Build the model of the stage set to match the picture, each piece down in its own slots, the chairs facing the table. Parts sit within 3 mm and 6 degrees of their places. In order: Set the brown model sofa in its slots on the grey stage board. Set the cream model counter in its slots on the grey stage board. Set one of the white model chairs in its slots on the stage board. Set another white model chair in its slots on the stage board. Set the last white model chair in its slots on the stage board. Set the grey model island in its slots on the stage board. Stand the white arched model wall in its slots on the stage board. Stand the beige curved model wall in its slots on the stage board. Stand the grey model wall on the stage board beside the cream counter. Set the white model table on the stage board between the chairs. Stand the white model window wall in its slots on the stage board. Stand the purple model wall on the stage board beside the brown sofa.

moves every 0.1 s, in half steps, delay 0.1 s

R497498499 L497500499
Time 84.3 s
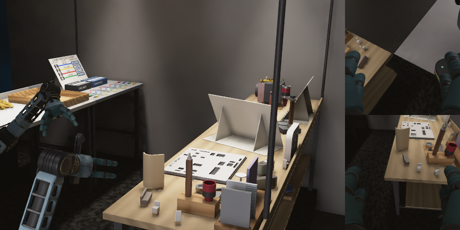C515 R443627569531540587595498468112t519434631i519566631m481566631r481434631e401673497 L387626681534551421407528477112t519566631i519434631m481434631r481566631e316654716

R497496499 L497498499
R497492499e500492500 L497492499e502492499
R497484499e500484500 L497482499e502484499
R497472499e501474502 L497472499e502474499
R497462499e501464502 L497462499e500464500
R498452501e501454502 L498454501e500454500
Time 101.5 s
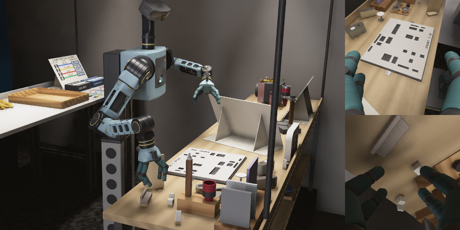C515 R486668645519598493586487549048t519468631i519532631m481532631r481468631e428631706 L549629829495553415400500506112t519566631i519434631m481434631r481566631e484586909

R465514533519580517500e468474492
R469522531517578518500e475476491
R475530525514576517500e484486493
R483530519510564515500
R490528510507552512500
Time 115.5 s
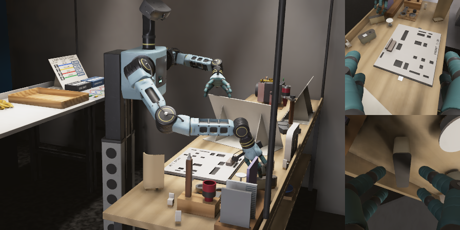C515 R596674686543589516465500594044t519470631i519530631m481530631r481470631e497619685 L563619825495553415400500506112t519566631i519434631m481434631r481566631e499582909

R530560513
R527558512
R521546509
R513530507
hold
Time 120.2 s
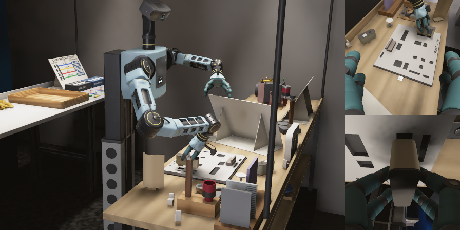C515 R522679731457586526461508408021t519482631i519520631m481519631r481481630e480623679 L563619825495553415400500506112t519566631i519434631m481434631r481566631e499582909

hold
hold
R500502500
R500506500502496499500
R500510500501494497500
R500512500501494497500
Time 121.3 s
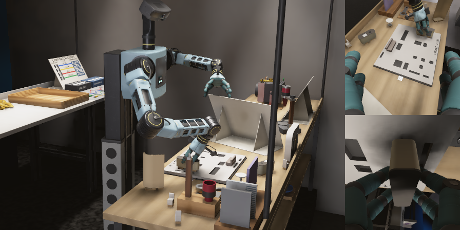C515 R522682731457586526464509407021t519482631i519520631m481519631r481481630e480623680 L563619825495553415400500506112t519566631i519434631m481434631r481566631e499582909

R496502500497500490500
R496502497t500515494i500474488
R495502496
hold
R495502496498500501500
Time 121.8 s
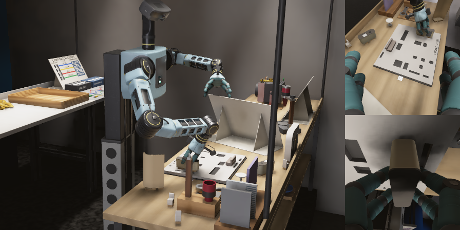C515 R522683731460589524464509407021t519482631i519520631m481519631r481481630e479623679 L563619825495553415400500506112t519566631i519434631m481434631r481566631e499582909

R496504497496500502500
R498506501490500503500
R500506504487500505500
R501508506487500505500
R501510506490500503500
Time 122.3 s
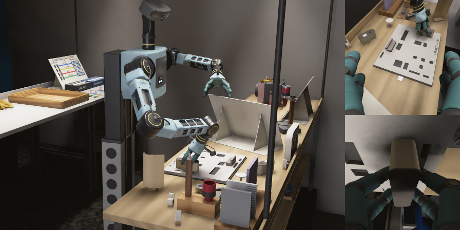C515 R522684731459589520464505407021t519482631i519520631m481519631r481481630e480624680 L563619825495553415400500506112t519566631i519434631m481434631r481566631e499582909

R500510504
hold
R498504501498500501500
R498502501
hold
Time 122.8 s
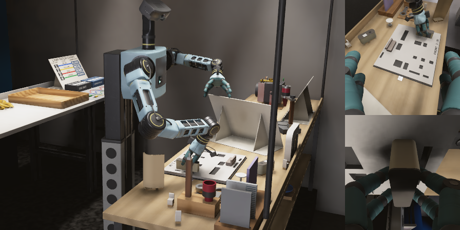C515 R522685732457589517464500407021t519482631i519520631m481519631r481481630e482624682 L563619825495553415400500506112t519566631i519434631m481434631r481566631e499582909

hold
Rt500513496i500477490m500478491r500520492
R498500501t500506498i500489496m500490497r500509497
Rt500499500i500501500m500501500r500499500
Rt500497500i500503500m500503500r500497500
R497498499t500496500i500504500m500504500r500496500
R497496499t500491500i500507500m500508500r500492500
R503480496t500493500i500507500r500494500
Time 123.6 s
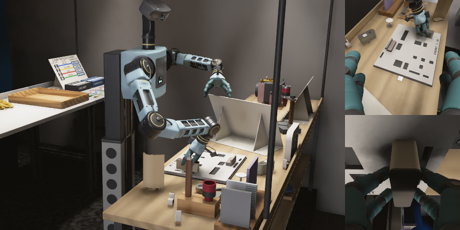C515 R522685732457589517464500407028t519479631i519523631m481522631r481478631e482625682 L563619825495553415400500506112t519566631i519434631m481434631r481566631e499582909

R506462494i500504500m500505500
R511446492495508498500i500501500
R510436485491516496500e509470475
R502426470484534495500
R489420451477550492500
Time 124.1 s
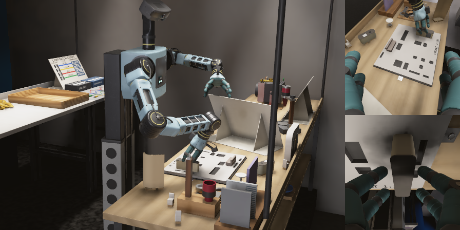C515 R524678731458589517461499408040t519472631i519528631m481528631r481472631e483623680 L563619825495553415400500506112t519566631i519434631m481434631r481566631e499582909

R475418429475564491500
R464422413472572490500 L496498497
R454430400475578491500
R450438393476580490500
R447444387479582491500
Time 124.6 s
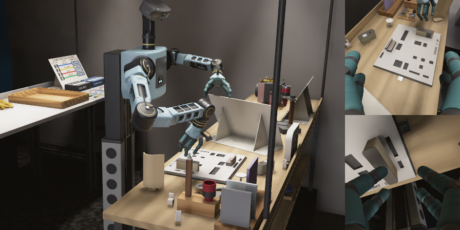C515 R520664719471594516428490431040t519472631i519528631m481529631r481472631e472611668 L563619825495553415400500506112t519566631i519434631m481434631r481566631e499582909

R448450385482582492500
R449454382484582491500
R451458381486580492500
R455460376488580491500
R458462373490582490500
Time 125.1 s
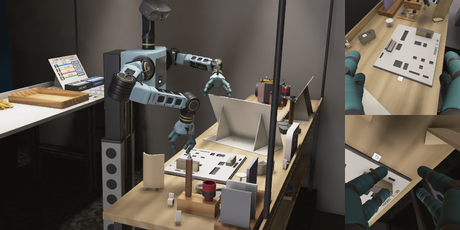C515 R511654697486598516403489480040t519472631i519528631m481529631r481472631e452576659 L563619825495553415400500506112t519566631i519434631m481434631r481566631e499582909

R460466369491584487500
R461470366492584486500
R460474365494582485500
R462478364496582484500
R463482363498580483500
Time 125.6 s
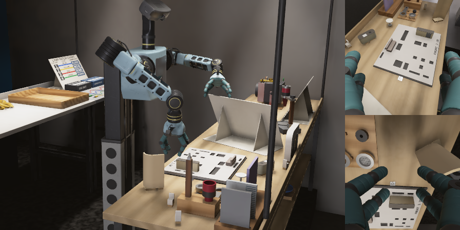C515 R504648672502599514406497534040t519472631i519528631m481529631r481472631e442548668 L563619825495553415400500506112t519566631i519434631m481434631r481566631e500582909

R467486361499580482500
R469490360503578480500
R472494358505578479500
R474498357507578480500
R477502358509576479500
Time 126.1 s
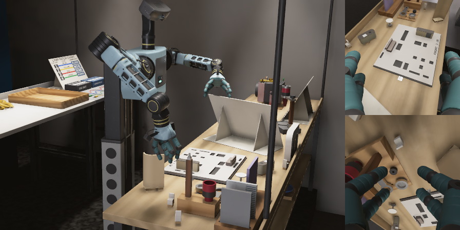C515 R499646646521597509436506577040t519472631i519528631m481529631r481472631e436545672 L563619825495553415400500506112t519566631i519434631m481434631r481566631e499582909

R479510358514574479500
R484518363515572478500
R492528381514564481500
R504542407514552483500
R523572442510536490500
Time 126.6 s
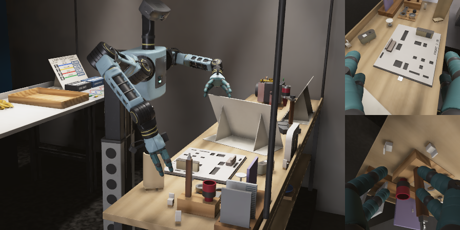C515 R496647619537593504480504598040t519472631i519528631m481529631r481472631e436555667 L563619825495553415400500506112t519566631i519434631m481434631r481566631e499582909

R541600471
R551614493
R554614502
R547598506
R536578508
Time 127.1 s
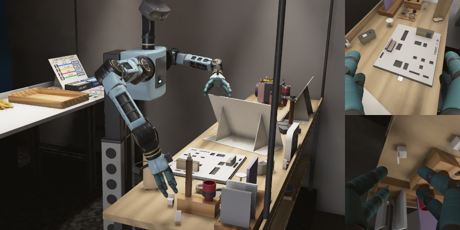C515 R502664610542591502496499600040t519472631i519528631m481529631r481472631e444570661 L563619825495553415400500506112t519566631i519434631m481434631r481566631e499582909

R523552508
hold
hold
hold
hold
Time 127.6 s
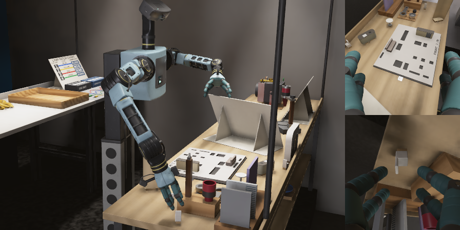C515 R507675611542591502496499600040t519472631i519528631m481529631r481472631e449578659 L563619825495553415400500506112t519566631i519434631m481434631r481566631e499582909

hold
hold
hold
R507516501t500502500i500496500m500496500r500503500
R513536499497498499500t500506499i500490498m500490498r500509499
R522554499t500502499i500496499m500496499r500503499
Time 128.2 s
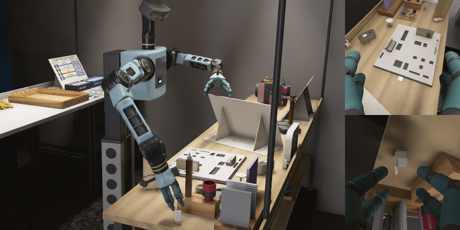C515 R508676611542591502496500600037t519473631i519527631m481527631r481473631e450578659 L563619825495553415400500506112t519566631i519434631m481434631r481566631e499582909

R526562502t500499500i500501500m500501500r500499500
R524558503500500500500r500496501
R520548503
R513530502
Ri500501500
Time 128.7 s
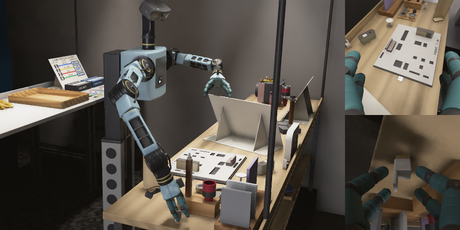C515 R512687611542591502495500600036t519473631i519525631m481526631r481474631e456588659 L563619825495553415400500506112t519566631i519434631m481434631r481566631e499582909

hold
hold
hold
Rt500505500i500494500m500495500r500506500
Rt500511500i500488500m500489500r500512500
Rt500511500m500489500r500512500
